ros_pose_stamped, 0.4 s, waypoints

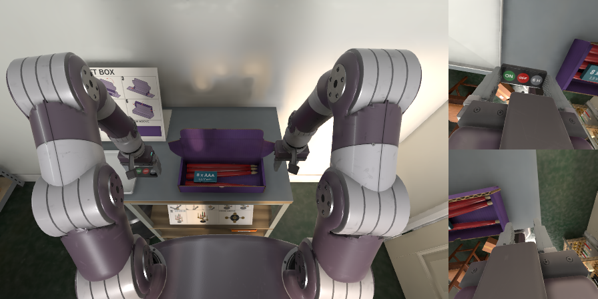R 402 -203 117, 0 1 -100, 0 -100 -1, 40. L 396 277 96, 0 1 -100, 0 -100 -1, 84. Base. Head 0 55. Camera 15 1 774, 57 0 -82, 0 -100 0
right_pose: {position: {x: 0.4016, y: -0.2030, z: 0.1170}, orientation: {x: -1.000, y: -0.001, z: -0.002, w: 0.004}}
right_gripper: {position: 0.0402}
left_pose: {position: {x: 0.3959, y: 0.2768, z: 0.0964}, orientation: {x: -1.000, y: 0.000, z: 0.001, w: 0.007}}
left_gripper: {position: 0.0841}
base: {forward: 0.0000, left: 0.0000, turn_left: 0.000}
head: {pan: 0.001, tilt: 0.960}

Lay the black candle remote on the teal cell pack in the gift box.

right_pose: {position: {x: 0.4013, y: -0.2034, z: 0.1169}, orientation: {x: -1.000, y: -0.001, z: -0.002, w: 0.004}}
right_gripper: {position: 0.0407}
left_pose: {position: {x: 0.4052, y: 0.1319, z: 0.0932}, orientation: {x: -1.000, y: 0.004, z: 0.000, w: -0.002}}
left_gripper: {position: 0.0770}
base: {forward: 0.0001, left: 0.0000, turn_left: 0.000}
head: {pan: 0.001, tilt: 0.962}
